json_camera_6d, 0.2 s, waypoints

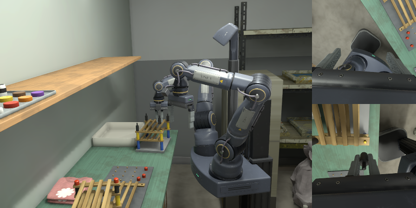R 23 104 1923, 4 97 23, 99 -1 -12, 18. L 105 77 1268, 4 97 24, -61 -17 77, 110. Base. Camera 793, -4 -97 -24
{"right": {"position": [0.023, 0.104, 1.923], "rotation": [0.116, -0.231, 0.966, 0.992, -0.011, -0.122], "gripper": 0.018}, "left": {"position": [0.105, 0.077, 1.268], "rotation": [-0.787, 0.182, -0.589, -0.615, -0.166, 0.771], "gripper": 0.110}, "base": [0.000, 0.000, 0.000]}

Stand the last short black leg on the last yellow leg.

{"right": {"position": [0.031, 0.103, 1.941], "rotation": [0.128, -0.241, 0.962, 0.991, -0.011, -0.134], "gripper": 0.000}, "left": {"position": [0.105, 0.077, 1.268], "rotation": [-0.787, 0.182, -0.589, -0.615, -0.166, 0.771], "gripper": 0.110}, "base": [0.000, 0.000, 0.000]}
